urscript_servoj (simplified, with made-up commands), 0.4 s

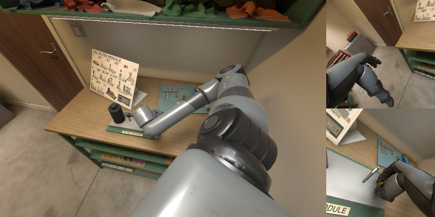R joints 30 80 -69 135 32 -96 143, 411 -323 49, 1 1 -100, 30 -95 -1, 13, tips 18 32 122, 25 59 123, 6 64 123, -14 43 57. L joints 20 47 -7 128 39 -97 36, 541 273 254, 0 0 -100, -100 0 0, 96, tips 17 13 122, 29 -106 123, 6 -107 125, -18 -107 121. Torso joints 731. Base. Head -48 48. Camera 102 -57 624, 45 -50 -74, -74 -67 0
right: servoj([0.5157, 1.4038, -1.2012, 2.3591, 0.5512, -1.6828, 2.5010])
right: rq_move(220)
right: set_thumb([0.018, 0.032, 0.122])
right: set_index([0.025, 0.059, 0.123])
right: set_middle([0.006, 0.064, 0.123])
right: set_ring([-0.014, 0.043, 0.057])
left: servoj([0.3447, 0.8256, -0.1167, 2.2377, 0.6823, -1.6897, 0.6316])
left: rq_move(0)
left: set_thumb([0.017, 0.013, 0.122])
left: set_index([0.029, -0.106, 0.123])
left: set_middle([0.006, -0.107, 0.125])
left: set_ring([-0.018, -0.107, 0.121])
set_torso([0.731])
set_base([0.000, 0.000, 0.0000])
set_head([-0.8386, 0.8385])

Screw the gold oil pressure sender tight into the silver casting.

right: servoj([0.5320, 1.1955, -1.0169, 2.1739, 0.9437, -2.0039, 2.9722])
right: rq_move(255)
right: set_thumb([0.021, 0.056, 0.113])
right: set_index([0.024, 0.051, 0.120])
right: set_middle([0.006, 0.055, 0.119])
right: set_ring([-0.013, 0.042, 0.057])
left: servoj([0.3486, 0.8247, -0.1201, 2.2378, 0.6812, -1.6920, 0.6342])
set_base([0.000, 0.000, -0.0003])
